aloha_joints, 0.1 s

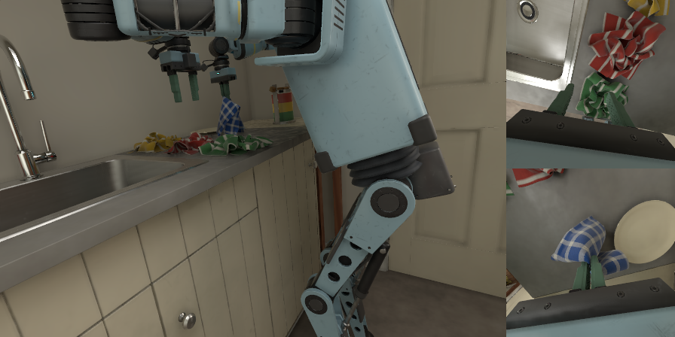R joints -53 146 76 91 105 -86 -25, 521 -181 1063, -1 0 -100, 98 -17 -1, 4. L joints 115 44 -81 119 100 -100 75, 405 175 1083, 1 0 -100, -2 -100 0, 60. Torso joints 463. Base. Camera -163 771 1064, 51 -82 -26, -86 -50 -12
[2.013, 0.764, -1.411, 2.070, 1.743, -1.738, 1.305, 0.55, -0.923, 2.543, 1.328, 1.595, 1.836, -1.507, -0.442, 0.04, 0.463, 0.000, 0.000, 0.000]

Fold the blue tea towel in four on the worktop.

[2.013, 0.764, -1.411, 2.071, 1.743, -1.738, 1.306, 0.55, -0.927, 2.536, 1.323, 1.615, 1.821, -1.498, -0.508, 0.06, 0.463, 0.000, 0.000, 0.000]
